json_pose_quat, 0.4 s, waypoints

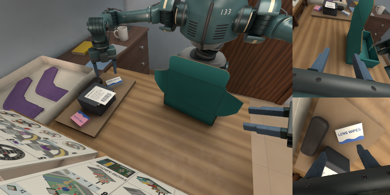R 466 -376 116, 10 -4 -99, -73 67 -10, 73. L 557 207 183, -17 -87 -46, -98 19 0, 55. Base. Camera 882 62 526, -60 -33 -73, -43 90 -5
{"right": {"position": [0.466, -0.376, 0.116], "rotation": [0.038, -0.402, 0.914, -0.036], "gripper": 0.073}, "left": {"position": [0.557, 0.207, 0.183], "rotation": [0.398, 0.545, -0.660, 0.331], "gripper": 0.055}, "base": [0.000, 0.000, 0.000]}

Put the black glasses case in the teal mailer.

{"right": {"position": [0.489, -0.426, 0.102], "rotation": [0.012, -0.159, 0.987, -0.016]}}
